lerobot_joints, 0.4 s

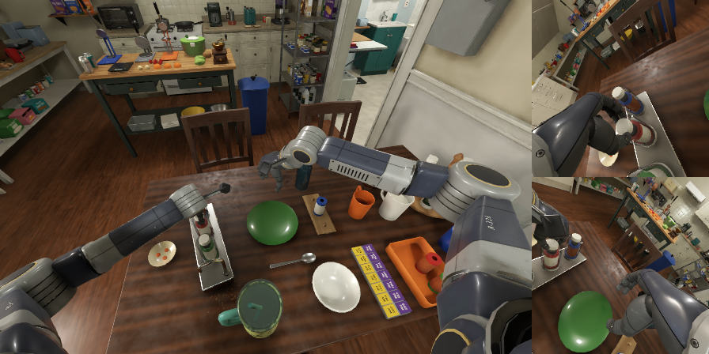R joints 31 83 -90 86 66 -56 28, 572 -52 290, 0 0 -100, 85 53 0, 56, tips 15 11 125, 24 82 126, 6 83 126, -10 40 66, -22 39 60. L joints 44 57 -92 94 21 -84 81, 537 200 178, 0 0 -100, -88 -48 0, 24, tips 17 -27 124, 24 -67 125, 6 -67 125, -10 -40 63, -21 -40 57. Torso joints 664. Base. Camera 115 -5 777, 70 -5 -71, -7 -100 0
{"right_j1.pos": 31.4, "right_j2.pos": 82.6, "right_j3.pos": -89.5, "right_j4.pos": 86.1, "right_j5.pos": 66.5, "right_j6.pos": -56.1, "right_j7.pos": 27.9, "right_grip.pos": 59, "right_thumb_x.pos": 15.0, "right_thumb_y.pos": 11.2, "right_thumb_z.pos": 124.6, "right_index_x.pos": 23.6, "right_index_y.pos": 82.1, "right_index_z.pos": 125.7, "right_middle_x.pos": 6.4, "right_middle_y.pos": 82.8, "right_middle_z.pos": 125.7, "right_ring_x.pos": -10.0, "right_ring_y.pos": 40.1, "right_ring_z.pos": 65.8, "right_little_x.pos": -21.6, "right_little_y.pos": 39.4, "right_little_z.pos": 59.6, "left_j1.pos": 43.7, "left_j2.pos": 57.3, "left_j3.pos": -91.6, "left_j4.pos": 93.7, "left_j5.pos": 20.7, "left_j6.pos": -83.9, "left_j7.pos": 80.5, "left_grip.pos": 25, "left_thumb_x.pos": 16.8, "left_thumb_y.pos": -27.4, "left_thumb_z.pos": 123.8, "left_index_x.pos": 23.5, "left_index_y.pos": -66.9, "left_index_z.pos": 124.7, "left_middle_x.pos": 5.9, "left_middle_y.pos": -66.7, "left_middle_z.pos": 124.5, "left_ring_x.pos": -9.7, "left_ring_y.pos": -40.4, "left_ring_z.pos": 63.4, "left_little_x.pos": -21.2, "left_little_y.pos": -39.6, "left_little_z.pos": 57.4, "t1.pos": 663.9, "forward.pos": 0.0, "left.pos": 0.0, "turn_left.pos": 0.0}

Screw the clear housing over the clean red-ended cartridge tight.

{"right_j1.pos": 31.3, "right_j2.pos": 82.6, "right_j3.pos": -89.6, "right_j4.pos": 85.9, "right_j5.pos": 66.5, "right_j6.pos": -56.0, "right_j7.pos": 27.8, "right_grip.pos": 58, "right_thumb_x.pos": 15.1, "right_thumb_y.pos": 10.7, "right_thumb_z.pos": 124.7, "right_index_x.pos": 23.6, "right_index_y.pos": 81.9, "right_index_z.pos": 125.7, "right_middle_x.pos": 6.4, "right_middle_y.pos": 82.8, "right_middle_z.pos": 125.7, "right_ring_x.pos": -10.1, "right_ring_y.pos": 40.0, "right_ring_z.pos": 65.8, "right_little_x.pos": -21.4, "right_little_y.pos": 39.4, "right_little_z.pos": 59.7, "left_j1.pos": 57.0, "left_j2.pos": 67.8, "left_j3.pos": -100.8, "left_j4.pos": 93.1, "left_j5.pos": 49.7, "left_j6.pos": -47.8, "left_j7.pos": 29.7, "left_grip.pos": 10, "left_thumb_x.pos": 18.8, "left_thumb_y.pos": -67.4, "left_thumb_z.pos": 104.8, "left_index_x.pos": 20.5, "left_index_y.pos": -45.9, "left_index_z.pos": 117.7, "left_middle_x.pos": 4.9, "left_middle_y.pos": -45.7, "left_middle_z.pos": 115.5, "left_ring_x.pos": -9.7, "left_ring_y.pos": -40.4, "left_ring_z.pos": 58.7, "left_little_x.pos": -20.8, "left_little_y.pos": -39.3, "left_little_z.pos": 54.6, "t1.pos": 664.0, "forward.pos": 0.0, "left.pos": 0.0, "turn_left.pos": 0.0}
